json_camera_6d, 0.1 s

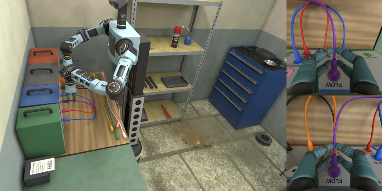R -585 -172 1549, -16 80 58, 35 60 -72, 2, tips 18 -9 130, 19 10 129, -19 13 131, -19 -13 130. L -475 30 1303, -17 79 59, 34 60 -72, 3, tips 19 10 130, 19 -9 130, -19 -14 131, -19 13 131. Base. Camera 1916, 13 -79 -60
{"right": {"position": [-0.585, -0.172, 1.549], "rotation": [0.925, -0.088, 0.370, 0.347, 0.597, -0.724], "gripper": 0.002, "thumb": [0.018, -0.009, 0.130], "index": [0.019, 0.010, 0.129], "middle": [-0.019, 0.013, 0.131], "ring": [-0.019, -0.013, 0.130]}, "left": {"position": [-0.475, 0.030, 1.303], "rotation": [0.925, -0.077, 0.372, 0.340, 0.604, -0.720], "gripper": 0.003, "thumb": [0.019, 0.010, 0.130], "index": [0.019, -0.009, 0.130], "middle": [-0.019, -0.014, 0.131], "ring": [-0.019, 0.013, 0.131]}, "base": [0.000, 0.000, 0.000]}

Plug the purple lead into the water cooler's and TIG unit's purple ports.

{"right": {"position": [-0.586, -0.172, 1.550], "rotation": [0.924, -0.087, 0.371, 0.347, 0.597, -0.724], "gripper": 0.000, "thumb": [0.018, 0.016, 0.114], "index": [0.019, -0.026, 0.102], "middle": [-0.019, -0.028, 0.101], "ring": [-0.019, 0.027, 0.101]}, "left": {"position": [-0.485, 0.031, 1.299], "rotation": [0.924, -0.075, 0.374, 0.341, 0.604, -0.720], "gripper": 0.000, "thumb": [0.019, -0.004, 0.123], "index": [0.019, 0.011, 0.119], "middle": [-0.019, 0.011, 0.118], "ring": [-0.019, -0.012, 0.118]}, "base": [0.000, 0.000, 0.000]}
